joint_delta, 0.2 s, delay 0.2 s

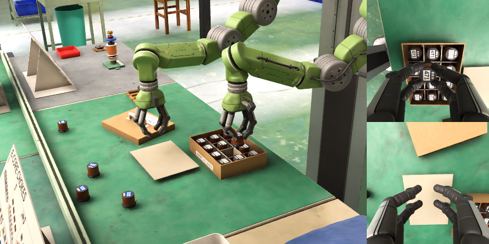R joints 1 34 15 49 139 121 -35, 635 -205 91, 0 0 -100, -99 12 0, 23, tips 18 -20 147, 18 20 146, -18 20 146, -18 -20 146. L joints -25 -5 42 74 121 145 -44, 455 22 106, -1 1 -100, 98 -19 -1, 12, tips 19 13 146, 18 -15 146, -18 -14 146, -18 13 146. Torso joints 777. Base. Camera 1313 1032 779, -49 -76 -43, -83 56 -5

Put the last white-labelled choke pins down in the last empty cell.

R500499501501500501499500t500500500i500500500m500500500r500500500 L481552453483532465564488t499487494i500518492m500519492r500484493 B500500500
